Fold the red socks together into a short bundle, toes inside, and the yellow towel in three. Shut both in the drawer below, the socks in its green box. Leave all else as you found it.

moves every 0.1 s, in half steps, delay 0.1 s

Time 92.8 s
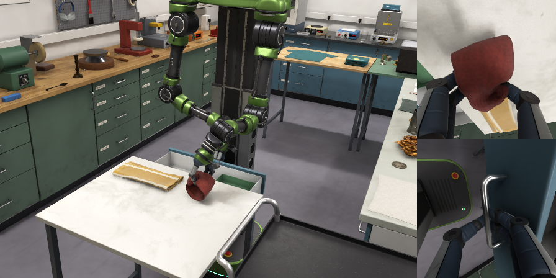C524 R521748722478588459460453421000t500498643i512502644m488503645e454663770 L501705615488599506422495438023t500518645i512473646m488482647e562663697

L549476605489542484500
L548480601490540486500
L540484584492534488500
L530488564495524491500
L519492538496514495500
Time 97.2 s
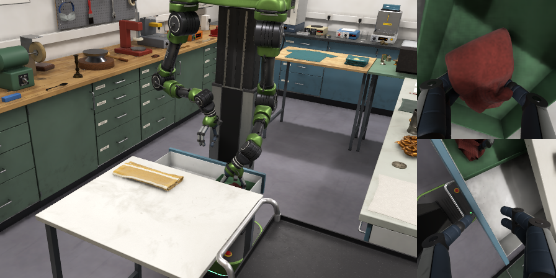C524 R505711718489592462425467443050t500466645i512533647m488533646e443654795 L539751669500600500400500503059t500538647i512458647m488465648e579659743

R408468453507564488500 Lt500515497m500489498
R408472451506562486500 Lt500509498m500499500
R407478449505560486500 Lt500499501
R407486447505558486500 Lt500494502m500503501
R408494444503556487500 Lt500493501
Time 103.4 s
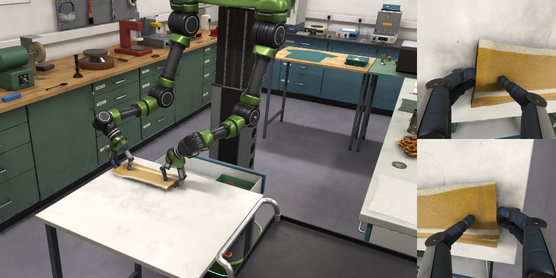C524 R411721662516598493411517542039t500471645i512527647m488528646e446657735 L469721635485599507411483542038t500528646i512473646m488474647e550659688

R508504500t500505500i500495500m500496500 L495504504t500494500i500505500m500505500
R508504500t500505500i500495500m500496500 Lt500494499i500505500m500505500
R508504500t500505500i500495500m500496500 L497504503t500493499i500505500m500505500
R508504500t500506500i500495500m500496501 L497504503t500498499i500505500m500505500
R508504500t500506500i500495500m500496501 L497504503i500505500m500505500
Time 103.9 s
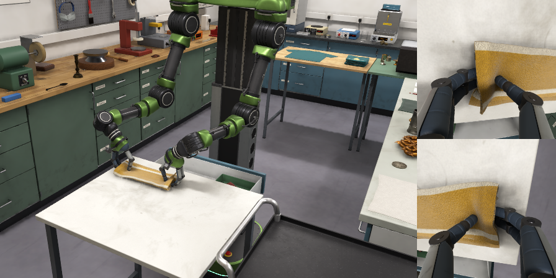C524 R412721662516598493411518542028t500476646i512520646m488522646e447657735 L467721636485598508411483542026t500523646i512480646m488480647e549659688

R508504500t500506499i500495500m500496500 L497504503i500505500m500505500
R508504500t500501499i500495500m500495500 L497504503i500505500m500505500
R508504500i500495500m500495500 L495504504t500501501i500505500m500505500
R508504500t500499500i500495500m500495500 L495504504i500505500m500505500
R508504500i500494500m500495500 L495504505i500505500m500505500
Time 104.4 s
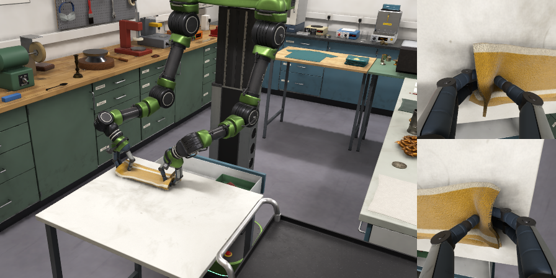C524 R413721661516598492411518542018t500479645i512513647m488516647e447658735 L467721636484598508411483542018t500522645i512487647m488487647e549659688

R510504499i500494500m500495500 L495504505i500505500m500506500
R510504499i500494500m500495500 L495504505i500506500m500506500
R510506497i500493500m500494500 L495504505t500501500i500506499m500507499
R510506497i500493499m500494499 L495506505i500507499m500507499
Ri500492499m500494499 L495506505i500506499m500508499
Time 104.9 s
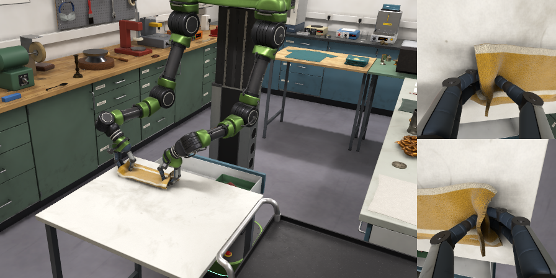C524 R414721661516598492411518542014t500478645i512508648m488510647e448658735 L465721637484598508411483542014t500523645i512492647m488492648e548659688

R508506500m500494499 Li500506499m500507499
Rt500500501i500496499m500494500 Li500502499m500503498
Ri500498498m500494499 Lt500488497i500509496m500510495
Rt500501500m500493499 Lt500478492i500516492m500517491
Rt500511496i500489495m500491495 Lt500472487i500520488m500522487
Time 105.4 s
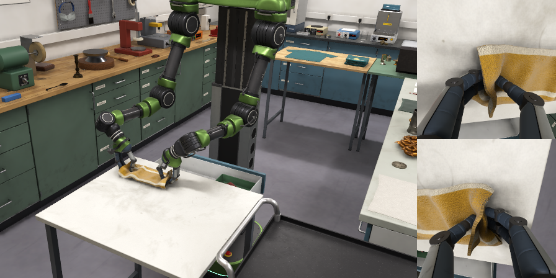C524 R415721660516598492411518542013t500476646i512505648m488506648e448658735 L465721637484598508411482542009t500523645i512497646m488496647e548659688

Rt500521491i500481491m500484491 Li500518489m500521488
Rt500529486i500476487m500479487 Lt500475489
R503504503t500527488i500478488m500480489
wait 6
R506488507503500503500 L505486505499498496500
R508468514504500507500 L509468512496498493500
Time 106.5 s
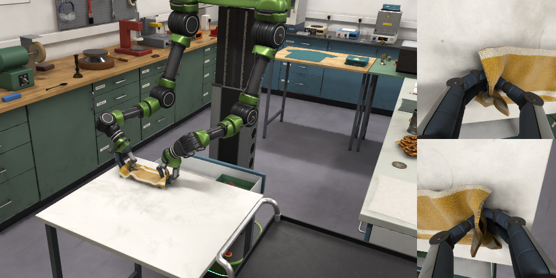C524 R415721660516598492411518542006t500479644i512501646m488503646e448658735 L464721637484598508411482542005t500521644i512499645m488499646e548659688

R515438525506500513500 L515436523494500487500
R525414537507500517500 L523414537491500484500
R546414560508500521500 L541414557489502482500
R567430579506502521500 L563432578487502483500
R584456595504502522500 L579458592485502483500
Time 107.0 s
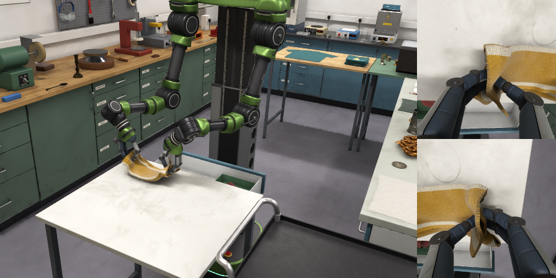C524 R419709667506600496410507542005t500479644i512501646m488503646e454661741 L469709644493600503410493543005t500521644i512499645m488498646e551661693

R595474603501504520500 L589476598484502486500
R599486603501502520500 L592486601484502486500
R599492603501502520500 L592492601486502485500
R597496604501502520500 L592496599486502485500
R595504605501504520500 L591504597486502485500i500518490
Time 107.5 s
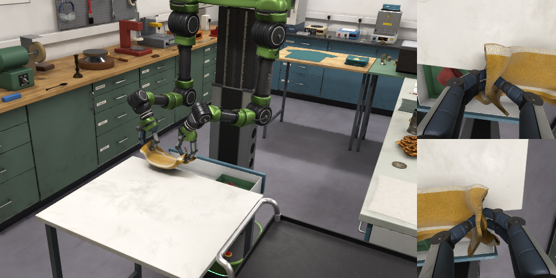C524 R437704687491600497410493544005t500480644i512501646m488503646e473665763 L486704663503600491410507544005t500520644i512499645m488498646e567664709

R589526598501504518500 L586528595486502487500
R579554590501502518500 L576554587486502487500
R561586572502502514500 L559586571489502491500
R542610555501500512500 L542610555490502492500
R526626541500500508500 L528628540
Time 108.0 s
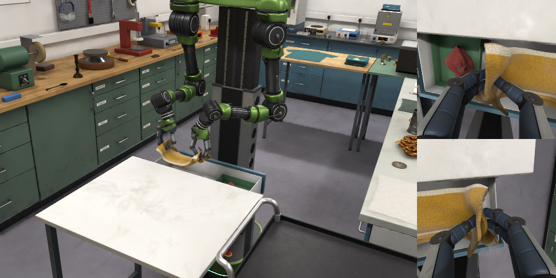C524 R453713705479598499413482546005t500480644i512502647m488503646e485659790 L502713680511598482412518544005t500520643i512498646m488498646e586663720

R517632531498500507500 L517632531495500495500
R513622525498500507500 L513622523495500497500
R510608520 L509608518
R508590512 L508590512
R504578507 L504578507498500501500
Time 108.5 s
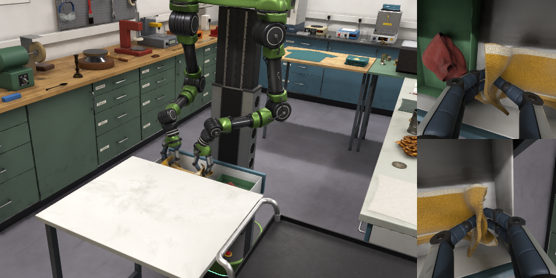C524 R456738711474597498414478546005t500481643i512502647m488503646e485656797 L505738685514597478413522543004t500520643i512498646m488498646e592662720

R501564504 L503566503
R501554502t500523490i500479488m500481489 L501554502t500477490i500518490m500519489
R502536501t500517494i500489493m500490493 L498534501t500484494i500509494m500510493
R504518499t500504499i500509498m500508498 L497518503t500497499i500491499m500491499
R506506498t500494502i500522500m500520500 L497506503t500506502i500480500m500480500
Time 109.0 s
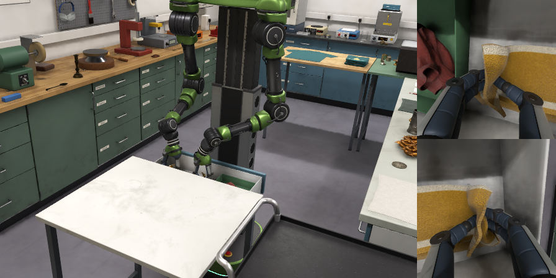C524 R457749711474597498414478546006t500481643i512503647m488505646e484658795 L505749686514596478413523543006t500519643i512496646m488496646e589662718

R505500496t500491502i500522499m500520500 L497502503t500509503i500478501m500479501
R507500496t500490503i500519500m500517501 L495500504t500510503i500481501m500482500
Rt500492501i500507500m500507500 L495500504t500508501i500492500m500492500
R508500498t500494501m500501500 L495500504t500506501i500499500m500498500
R506498498t500495501i500498500 L495498504t500505501m500501500
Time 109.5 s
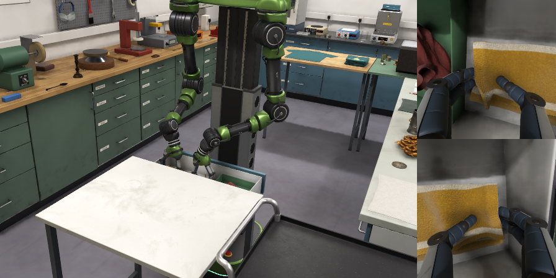C524 R458750710474597498414478546037t500473645i512527646m488527646e483658795 L504750687514596478412522543037t500527645i512473646m488473646e589662718

R506486498t500502500i500499500 L497486503t500498500
R504470499t500508498i500497499m500496499 L497470503t500493498i500503499m500504499
R504442499t500512497i500494499m500493499 L499442502t500490498i500505499m500506499
R502418499t500509498 L498418501t500494498m500504499
R502396501t500494502i500502501m500502501 L498396501t500505501i500498501m500498501
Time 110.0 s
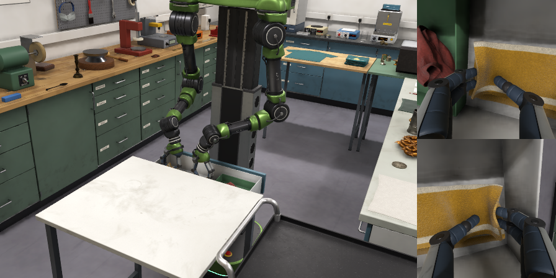C524 R459744710474597498414478546024t500481643i512523646m488522646e483657796 L503744687514596478413522543026t500520644i512477646m488478646e589662718

R502384501t500491502 L498384501
R502384501 L501384502
R500392500 L501392502
R500414500 L500414500
R500438500 L500436500
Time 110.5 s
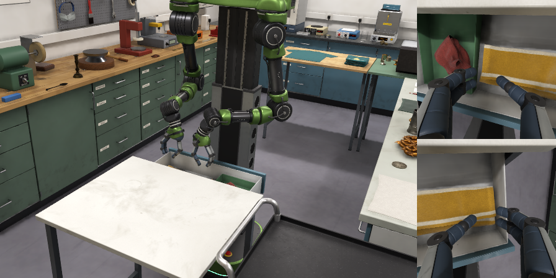C524 R459722710474597497414478546034t500474645i512525647m488525647e484655801 L503722687513597478412522543034t500526645i512475647m488475647e593661719

R500464500 L500462500
R500482500
hold
hold
hold
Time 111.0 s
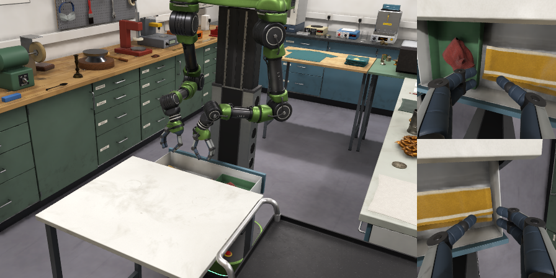C524 R459716710474597498414478546035t500473645i512526647m488525647e484655801 L503716687514596478413523543034t500526645i512475647m488475647e593661719

hold
hold
L500500500
R498502501
L499500498
hold
L500500500
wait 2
L508500512500508500500t500492500i500509500m500509500
L515500525499518502500t500489500i500512500m500512500
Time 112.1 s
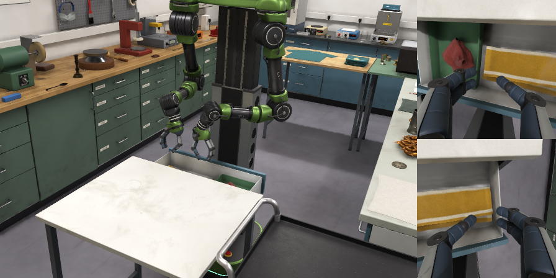C524 R459716710474597498414478546035t500473645i512526647m488525647e484655801 L503716687514596478413523543034t500526645i512475647m488475647e592662719

L529500544497532505500t500492500i500508500m500507500
L540500562496546507500t500493498i500506498m500506498
L550500576496556507500t500498501i500503500m500503500
L554500583496560507500t500495498i500505498m500505498
L556500584496564507500t500488495i500511496m500511496
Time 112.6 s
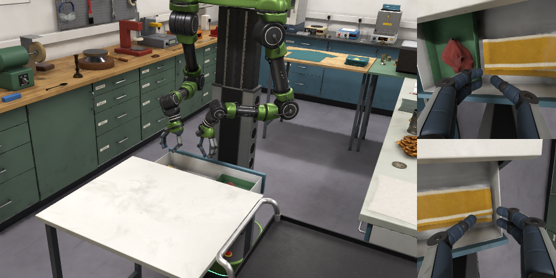C524 R459716710474597498414478546035t500473645i512526647m488525647e484655801 L508716696505596473424521561012t500515645i512486646m488486646e603658719

L555502587496564507500t500497499i500502499m500502499
L555512588495560505500t500495498i500504499m500504499
L553528587493554506500t500507504i500495503m500494503
L545560581490544503500t500506503
L531590568487532504500
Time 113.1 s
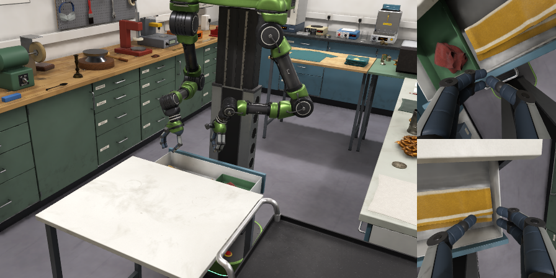C524 R459716710474597498414478546035t500473645i512526647m488525647e484655801 L519717713489595471455521586000t500509643i512491645m488492645e618651708

L510612543485516504500
L489618513484504509500i500499500
L469588471489488513500
L457552433495476518500
L448526400500468521500i500493503
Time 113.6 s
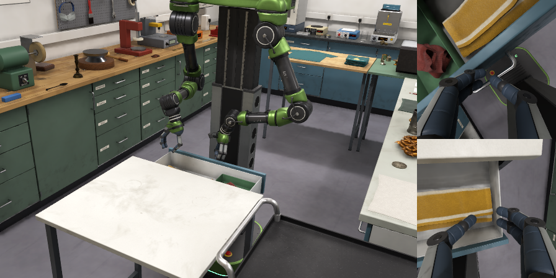C524 R459716710474597498414478546035t500473645i512526647m488525647e484655801 L520736721481591462463529588007t500514645i512493644m488487647e612653693

L439512382502464522500i500489504
L436506374502462522500i500485505
L436504372502462524500i500481506
L438502372503462524500i500478507
R499500496 L438500372503462524500i500476507
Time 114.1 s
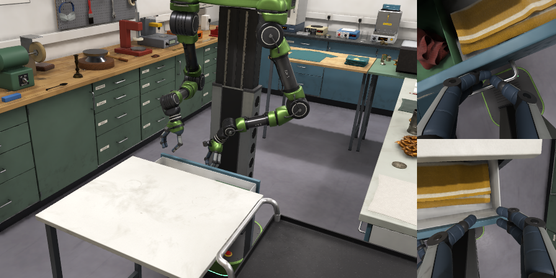C524 R459716710474597498414478546035t500473645i512526647m488525647e484655801 L510740701478588457440522577004t500514645i512499642m488487647e612655713

L438500374503462524500i500475507
L439498378502464522500i500474507
L447496390500468521500i500471508
L456496406498474517500i500471508
L464496421498480515500i500472508
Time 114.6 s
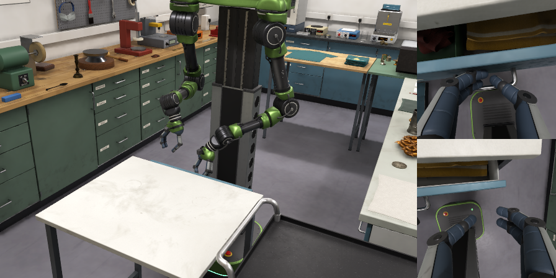C524 R459716710474597498414478546035t500473645i512526647m488525647e484655801 L498740679476585453420510560007t500514645i512493643m488487647e600659723

L469496432497484513500i500473507
L473496439499486511500i500475506
L475496447499488511500
L480498458498490507500i500480505
L488498470497494505500i500482505
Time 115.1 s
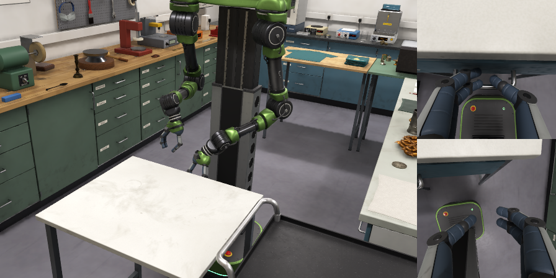C524 R459716710474597498414478546035t500473645i512526647m488525647e484655801 L493740668475583450414504550012t500514645i512483647m488487647e593661724

hold
Li500484504
Li500485504
Li500486504
Li500486504
L497492488i500487504
L508482498502502499500i500488504
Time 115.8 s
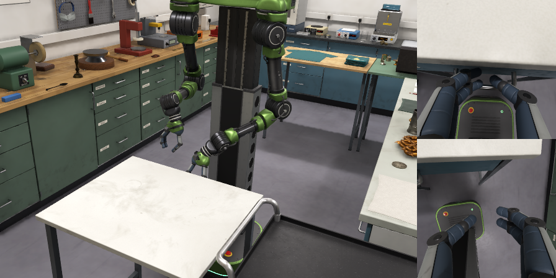C524 R459716710474597498414478546035t500473645i512526647m488525647e484655801 L493740666475582449412503547012t500514645i512483648m488487647e592661723

L527464515506502498500i500488504
L551444536511500495500i500491502
L575428546517500493500t500508500i500493498m500492500
L592414539520498490500t500517500i500494496m500483500
L599406521524496489500t500523500i500489496m500477500
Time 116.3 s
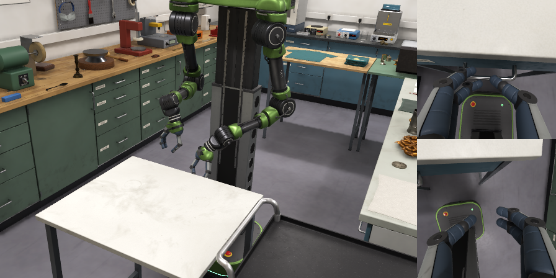C524 R459716709474597498414478546035t500473645i512526647m488525647e484655801 L499733670476585454412502548020t500516645i512473651m488485647e599658728

L598406502524496489500m500482500
L587418491522496490500i500494499
L567434488519496493500
L545456490
L525476493507498496500
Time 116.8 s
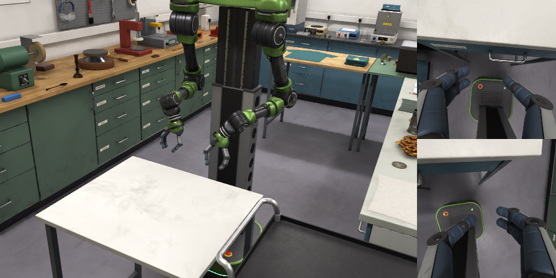C524 R459716710474597498414478546035t500473645i512526647m488525647e484655801 L517716672483593467411500546059t500538645i512462647m488463647e601653744

L512490497
hold
hold
hold
hold
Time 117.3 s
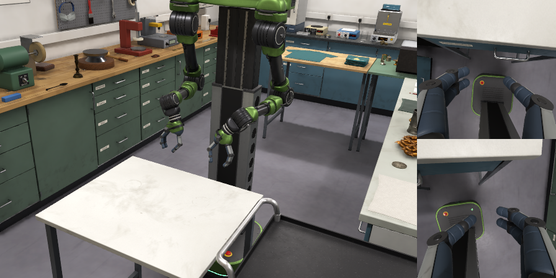C524 R459716710474597498414478546035t500473645i512526647m488525647e484655801 L520713672485594470411500545059t500539645i512462647m488462647e599653747

hold
hold
hold
hold
hold
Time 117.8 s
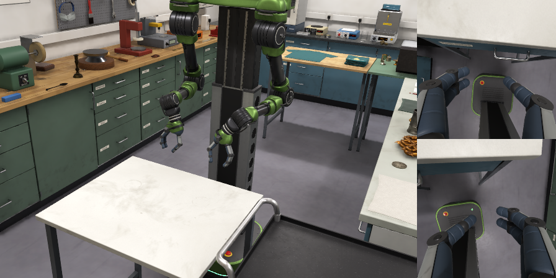C524 R459716710474597498414478546035t500473645i512526647m488525647e484655801 L520713672485594470411500545059t500539645i512462647m488462647e599653747

done
